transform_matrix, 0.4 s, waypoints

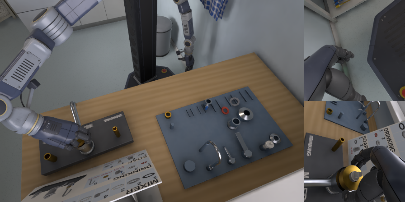R 421 -616 948, 0 0 -100, 67 74 0, 59, tips 15 10 124, 24 84 126, 6 84 126, -10 41 66, -21 39 59. L 82 239 436, -49 0 -87, -87 0 49, 96, tips 15 12 123, 21 -106 124, 4 -106 125, -13 -107 122, -28 -104 102. Base. Camera 719 -515 1505, -41 29 -86, 58 82 0
right matrix: -0.740 0.673 -0.001 0.421 0.673 0.740 -0.001 -0.616 -0.001 -0.001 -1.000 0.948; gripper: 0.059; thumb: 0.015 0.010 0.124; index: 0.024 0.084 0.126; middle: 0.006 0.084 0.126; ring: -0.010 0.041 0.066; little: -0.021 0.039 0.059
left matrix: -0.001 -0.874 -0.487 0.082 -1.000 0.000 0.002 0.239 -0.002 0.487 -0.874 0.436; gripper: 0.096; thumb: 0.015 0.012 0.123; index: 0.021 -0.106 0.124; middle: 0.004 -0.106 0.125; ring: -0.013 -0.107 0.122; little: -0.028 -0.104 0.102
base: 0.000 0.000 0.000

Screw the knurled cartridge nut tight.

right matrix: -0.687 0.727 -0.004 0.422 0.727 0.687 0.000 -0.615 0.003 -0.003 -1.000 0.948; gripper: 0.049; thumb: 0.015 0.015 0.124; index: 0.024 0.080 0.126; middle: 0.006 0.078 0.126; little: -0.022 0.039 0.059
left matrix: -0.001 -0.873 -0.488 0.082 -1.000 0.000 0.001 0.239 -0.001 0.488 -0.873 0.436
